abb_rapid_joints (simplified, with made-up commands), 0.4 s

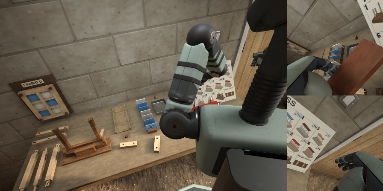R joints 146 28 39 96 47 -12 -25, 578 -209 326, 1 0 -100, 100 0 1, 81, tips 13 -10 103, 18 89 104, 3 90 105, -11 90 102. L joints 151 -10 34 117 54 -33 78, 428 165 230, 0 1 -100, -27 -96 -1, 50, tips 12 -8 104, 20 -70 105, 5 -70 105, -8 -35 48. Torso joints 749. Base. Camera -283 197 779, 75 25 -61, 23 -97 -12
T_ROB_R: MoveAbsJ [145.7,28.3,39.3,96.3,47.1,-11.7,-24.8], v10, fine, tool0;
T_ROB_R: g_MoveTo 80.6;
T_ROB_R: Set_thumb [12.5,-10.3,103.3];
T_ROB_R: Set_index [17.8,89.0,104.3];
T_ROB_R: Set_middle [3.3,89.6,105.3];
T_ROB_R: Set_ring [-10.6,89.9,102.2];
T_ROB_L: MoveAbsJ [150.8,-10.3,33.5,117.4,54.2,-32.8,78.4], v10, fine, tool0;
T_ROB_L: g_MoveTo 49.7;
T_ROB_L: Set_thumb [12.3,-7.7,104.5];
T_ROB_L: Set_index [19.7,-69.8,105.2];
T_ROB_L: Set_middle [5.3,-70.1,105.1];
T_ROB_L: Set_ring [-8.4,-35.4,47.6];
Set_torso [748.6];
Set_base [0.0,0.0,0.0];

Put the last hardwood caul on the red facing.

T_ROB_R: MoveAbsJ [145.7,28.2,39.3,96.2,47.1,-11.8,-24.9], v10, fine, tool0;
T_ROB_L: MoveAbsJ [148.6,-10.5,43.5,118.0,54.1,-15.6,59.1], v200, fine, tool0;
T_ROB_L: g_MoveTo 34.8;
T_ROB_L: Set_thumb [13.6,-29.0,101.5];
T_ROB_L: Set_index [18.9,-58.2,104.2];
T_ROB_L: Set_middle [4.7,-59.4,103.2];
T_ROB_L: Set_ring [-8.3,-35.5,47.6];
